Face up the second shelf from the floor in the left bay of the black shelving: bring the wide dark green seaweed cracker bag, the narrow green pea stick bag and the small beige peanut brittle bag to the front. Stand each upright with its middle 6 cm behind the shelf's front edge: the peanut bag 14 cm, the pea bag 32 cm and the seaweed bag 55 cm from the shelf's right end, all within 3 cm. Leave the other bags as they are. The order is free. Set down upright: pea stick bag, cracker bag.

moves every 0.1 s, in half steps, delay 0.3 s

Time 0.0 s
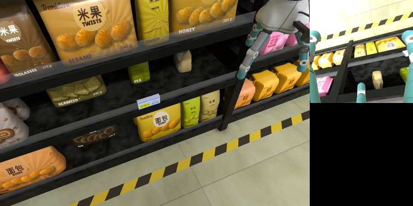C548 R564577352500600500409500541142t500418647i571541647m429541647e566516327

hold
R500502500
R500506500
R500514500e500514500
R500520500e500520500
R500526500e500526500
R500532500e500534500
R500540500e500538500
R500546500e500542500
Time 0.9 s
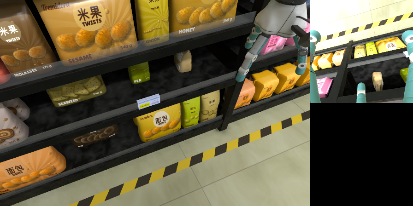C548 R564580352500600500409500541142t500418647i571541647m429541647e566519327

R500552500e500544500
R500556500e500544500
R500558500e500544500
R500558500e500544500
R500556500e500544500
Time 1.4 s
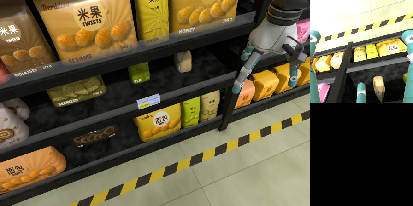C548 R564591352500600500409500541142t500418647i571541647m429541647e566529327

R500558500e500544500
R500556500e500544500
R500560500e500544500
R500558500e500544500
R500558500e500544500
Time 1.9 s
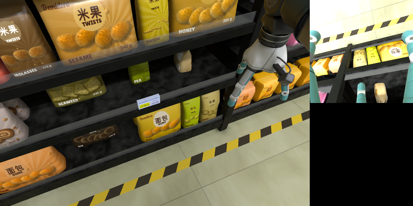C548 R564603352500600500409500541142t500418647i571541647m429541647e566542327

R500560500e500544500
R500556500e500544500
R500556500e500544500
R500558500e500544500
R500558500e500544500
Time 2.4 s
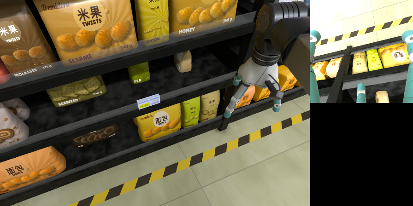C548 R564616352500600500409500541142t500418647i571541647m429541647e566554327

R500560500e500544500
R500556500e500544500
R500558500e500544500
R500558500e500544500
R500558500e500544500
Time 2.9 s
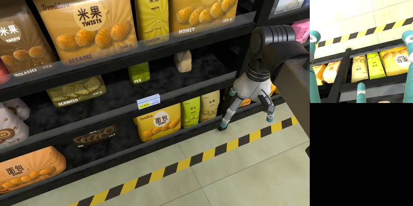C548 R564628352500600500409500541142t500418647i571541647m429541647e566567327

R500558500e500544500
R500558500e500544500
R500556500e500544500
R500558500e500544500
R500556500e500544500
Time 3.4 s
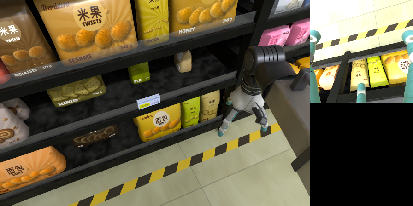C548 R564639352500600500409500541142t500418647i571541647m429541647e566579327

R500556500e500544500
R500556500e500544500
R500558500e500544500
R500558500e500544500
R500556500e500544500
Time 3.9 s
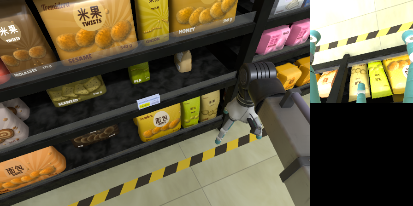C548 R564653352500600500409500541142t500418647i571541647m429541647e566592327

R500556500e500544500
R500556500e500544500
R500552500e500544500
R500546500e500544500
R500538500e500538500
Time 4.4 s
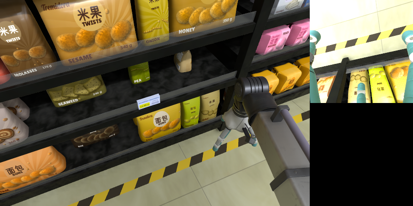C548 R564666352500600500409500541142t500418647i571541647m429541647e566604327

R500526500e500526500
R500514500e500516500
R500508500e500508500
hold
hold
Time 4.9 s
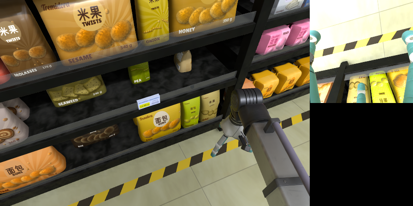C548 R564676352500600500409500541142t500418647i571541647m429541647e566615327

hold
R500504500
R500512500e500512500
R500518500e500518500
hold
hold
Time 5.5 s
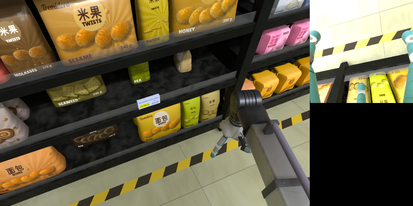C548 R564678352500600500409500541142t500418647i571541647m429541647e566616327

hold
hold
R499500503504502507500t500501500i499500500m501500500
R497500507509502514500t500504500i496498500m504498500
R495496510512504523500t500508500i494496500m506496500
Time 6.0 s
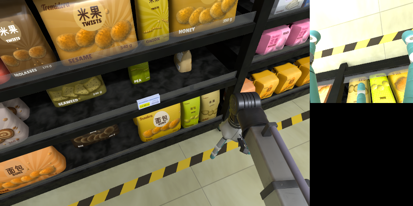C548 R564680352500600500409500541142t500418647i571541647m429541647e566618327

R494492513515506528500t500510500i492495500m508495500
R494486513516508530500i497498500m503498500
R492480514517510532500t500505501i491495502m509495502
R492476514517510532500t500496500i500500499m500500499
R492472514517512532500t500498499i498499499m502499499
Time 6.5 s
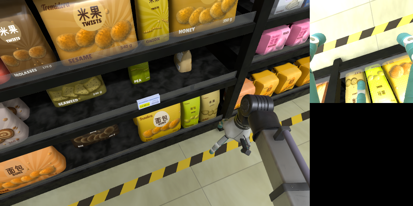C548 R562679354485598509412482543131t500427647i564537647m436537647e572619324

R491470513517512532500t500502499
R491466513515512531500t500503500i497498500m503498500
R492462514515514531500t500515502i482490502m518490502
R491458515515514531500t500501500i500500499m500500499
R492458514515514531500t500498499i504503499m496503499
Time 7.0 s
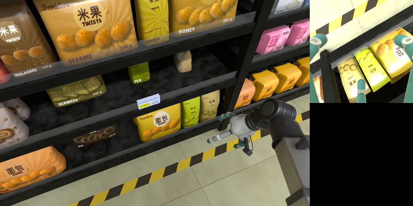C548 R559671359457586528428449546122t500430647i559534647m441534647e583618317

R491454515512516530500
R490452514512516530500
R491450513512516530500
R491450513513518532500i501500500m499500500
R490448514510518531500
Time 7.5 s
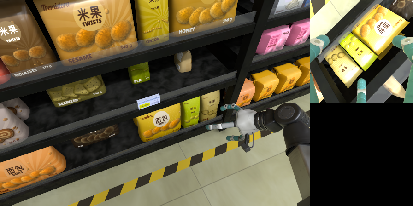C548 R557661363442569543449428547118t500432647i557533647m443533647e590618312

R490448514510518531500
R491446515510518531500
R490448514508518531500
R488448515508518531500
R487448517506520529500
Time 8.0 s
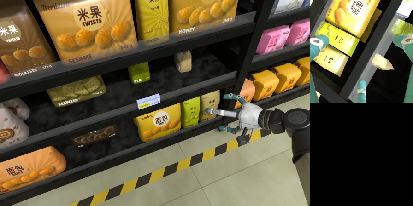C548 R554645368433543561483412544120t500432646i559534647m441534647e591618306

R487450517506520529500
R486452518506520532500
R487454520506520532500
R484456524505520530500
R482458528502520529500
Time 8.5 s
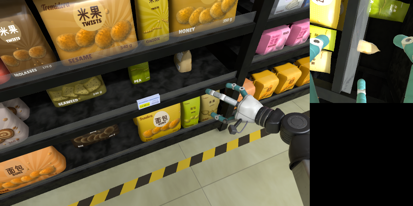C548 R550631372436521574516410540120t500432646i559534647m441534647e588618302

R479462537502522529500
R473468548501522528500
R469478560500516519500
R465488572501512509500
R459496585499510503500
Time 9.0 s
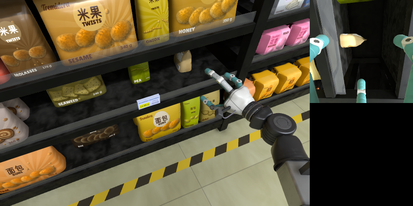C548 R546621380447504585545417532120t500432646i559534647m441534647e578619303

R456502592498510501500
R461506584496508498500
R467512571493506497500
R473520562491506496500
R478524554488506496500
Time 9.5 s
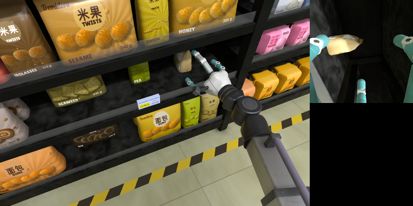C548 R536619402458500591556421526120t500432646i559534647m441534647e565619319

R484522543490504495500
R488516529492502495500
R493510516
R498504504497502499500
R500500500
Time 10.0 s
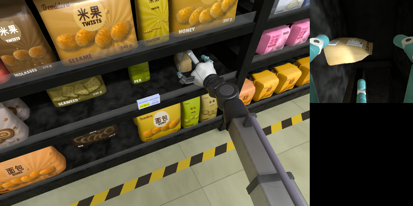C548 R530624417463509592554421529120t500432646i559534647m441534647e556619335

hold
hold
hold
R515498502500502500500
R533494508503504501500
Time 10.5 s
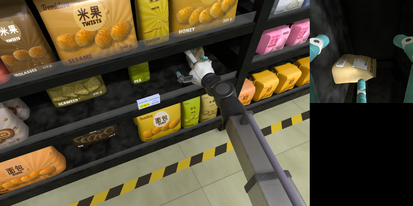C548 R529625418464510593554422530120t500432646i559534647m441534647e555619337

R551492513503506501500
R560492517503506501500
R555494520
R535498523
R514506529496496498500
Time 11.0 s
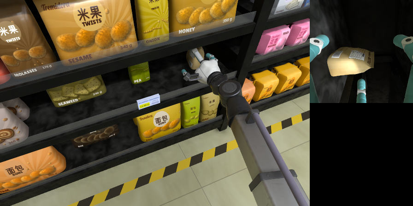C548 R537624420467509594556421527120t500432646i559534647m441534647e559619337

R494514535493492497500t500503500i499499500m501499500
R483516544492492498500t500505500i496498500m504498500
R480514551492494498500t500508501i491495501m509495501
R479510553494498499500t500499500i499500500m501500500
R483506551496502498500t500499500i499499500m501499500
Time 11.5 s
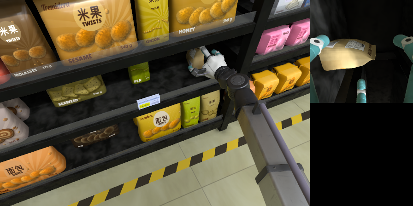C548 R542626428464511593554422530118t500433646i558534647m442534647e566619345

R486502542499504498500t500508500i487492500m513492500
R490500530t500500499i500500499m500500499
Rt500499500i503502500m497502500
R499500503
Ri503502500m497502500
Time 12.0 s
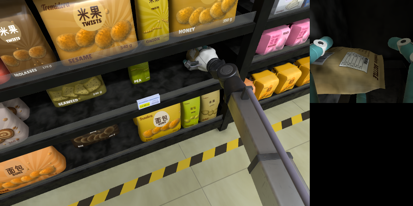C548 R537628441464514592553422533097t500441647i548528647m452528647e562619358

hold
hold
hold
Rt500504500i499500500m501499500
Rt500507500i496498500m504498500
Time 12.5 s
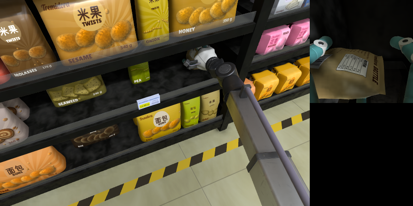C548 R537628442464515592553422533109t500437647i554531647m446531647e561619360

Rt500510500i493496500m507496500
Rt500510500i491495500m509495500
Ri491494500m509494500
Rt500504500i490494500m510494500
Rt500503500i490494500m510494500
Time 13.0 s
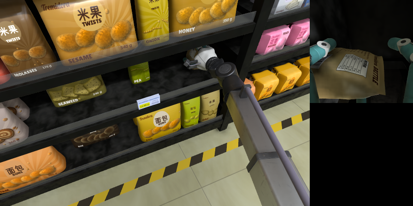C548 R537628442464515592553422533096t500446647i549529647m451529647e561619360

Rt500505500i490494500m510494500
Rt500507500i490494500m510494500
R500500500t500510500i490494500m511493500
Rt500512500i495497500m505497500
Rt500513500i496498500m506496499
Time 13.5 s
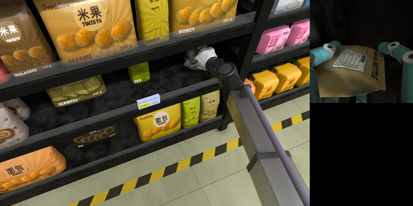C548 R537628442464515592553422533070t500453647i535520647m464521647e561619360

Rt500503499i496498499m505496498
Rt500505498i491495498m511492497
Rt500508498i489493497m514490496
R502494499t500509498
R502490496504500502500
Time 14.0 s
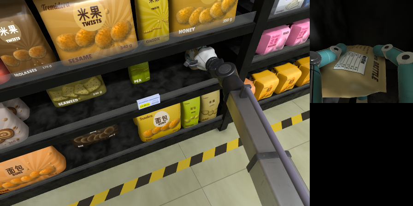C548 R537628442464515592553422533055t500461647i526515647m468520647e561619360

R501486494507500503500t500507498i494497497m511492496
R502490496506500501500i494498498
R501492497503500501500
hold
hold
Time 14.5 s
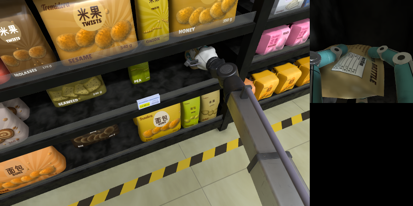C548 R537626441464511593554422531044t500465646i520510645m473517647e562619359

R500498500t500507499
hold
hold
Rt500507498m509493497
hold
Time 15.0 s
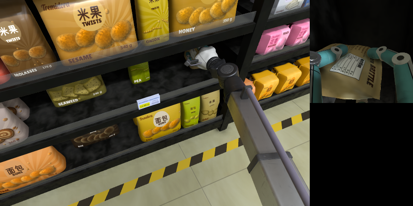C548 R537625441464510593554422530041t500465646i518510645m475516646e562619359

hold
Rm507494498
Rt500506499i497499499
R502500499500504500500t500505499
R501500494500510500500i498500500m506495498
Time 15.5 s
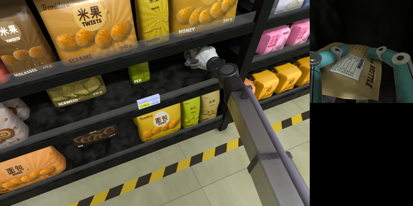C548 R537625441464510593554422530040t500466646i518510645m476516646e562619359

R499498491500516500500t500505499i499500500
R500500488500520500500t500504499i499500500m505495498
R500500488500520500500i499500500m504496498
R501500490500518500500t500504499i499500500
R500498493500516500500t500505499i498499499m506495498
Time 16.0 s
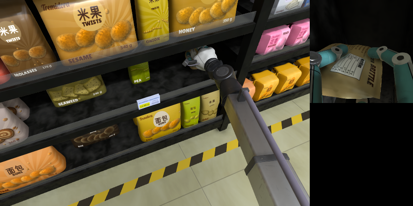C548 R538625440472511595557422525042t500465647i519510646m475516647e559619357

R500498493500512500500t500507498i496498498m508493497
R501498494500510500500t500508498i495498498m509493497
R501500494500510500500
R500500496500510500500
R501500494498512501500t500506499i497499499
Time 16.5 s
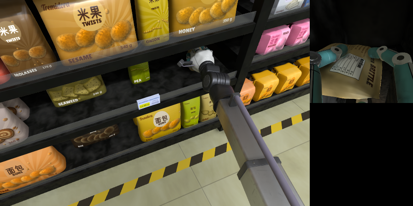C548 R538625437485510598559421517042t500465647i519510645m475516647e551619352

R501500494498514501500t500505499i498500499m506495498
R501500490500516500500t500504499i499500500m505495498
R503500489500522500500t500503499i500501500m504496498
R501498487502526499500
R500496486502530499500t500504499
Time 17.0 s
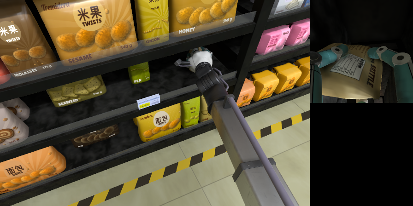C548 R538625436494511599561422513041t500465647i519510645m475516647e546618351

R503498482503534501500t500508498i494497498m509493497
R500498481501536502500t500509498m510492496
R500498481500538500500i494497497m510492496
R500498481500538500500i495498498m509493497
R501500483500536500500t500505499i497499499m507494498
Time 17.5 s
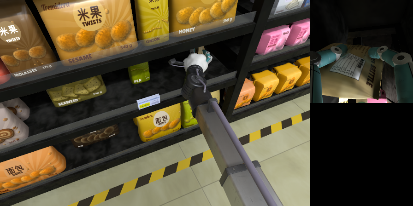C548 R539625432521511597562422495042t500465646i519510645m475516647e534619348

R501500483500536500500t500504499i499500500m505495498
R501500483500536500500t500503499i500501500m504496498
R501498483502536499500i500501501m504496499
R501498483500538500500t500503500m504496499
R499500484500538500500t500507498i495498498m508494497
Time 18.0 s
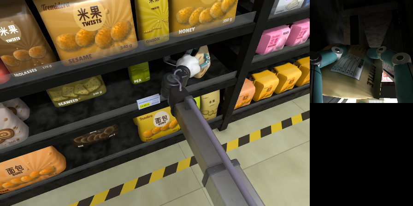C548 R540625427552511584557422475041t500465647i519510645m475516647e518618351

R502500485500536500500t500508498i494497497m510493496
R502500485500536500500i496498498m509493497
R501500483500536500500t500506499i497500499
R501502483498532501500t500505499i498500500m507495498
R502506485498526501500i499500500m506495498
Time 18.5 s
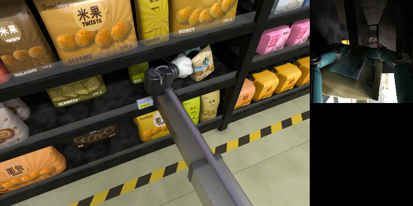C548 R542625422575511565547422459041t500465646i518510645m475516647e505618359

R503512489498516504500t500504499i500501500m505496498
R502514492497506507500t500503499i500501500m504496498
R501510494t500496501i508506502m496500500
Rt500485500i521513502m485507500
Rt500481500i527517501m479510500
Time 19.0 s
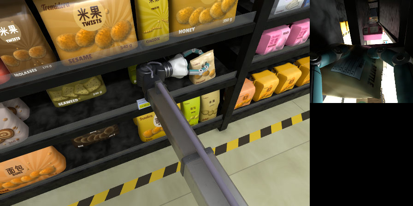C548 R542627417589513543536422449042t500465647i520510646m475517647e497618368

Rt500483499i522513499m481509499
Rt500491499m485507498
Rm495503499
Rm499500500
Rt500501500m502499500
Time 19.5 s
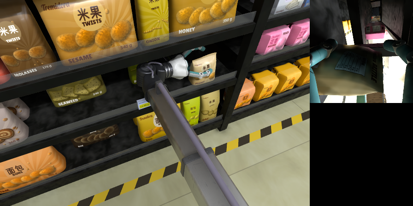C548 R542628417589515543538422450093t500444647i546527647m453527647e498618367

hold
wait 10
R482498495502494499500
R462496488501486497500
R438494480502476496500
R424492477502470496500
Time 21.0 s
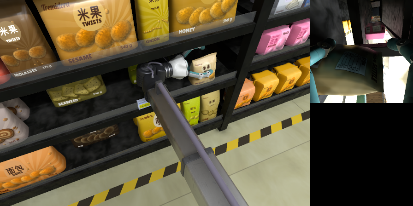C548 R542628417589515543538422450098t500443646i549528646m451529646e498618367

R428492477502464496500
R440494479502462499500
R452496480500462500500
R457498484500462500500
R462498484500462500500
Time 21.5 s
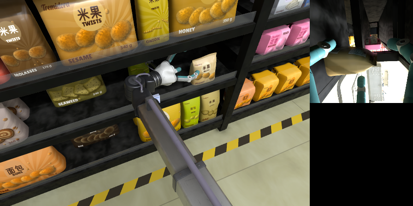C548 R525626412575512565547422460098t500443646i549528646m451529646e490619352

R464498485500460500500
R465498486500460500500
R465498486500462500500
R463498486500462500500
R463496486500462500500t500498500i501501500m499501500
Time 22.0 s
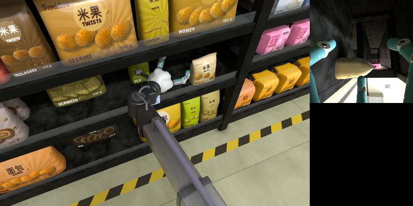C548 R514625408551511585557422476098t500443646i549528646m451529646e494619334

R460496485500462500500t500494500i504503500m495503500
R457496484502460499500t500491500i507504500m492504500
R454496484503460501500t500490500i509505500m491505500
R453494482503462501500t500489500i510506500m491505500
R451492482504462500500t500490500i510506500m490506500
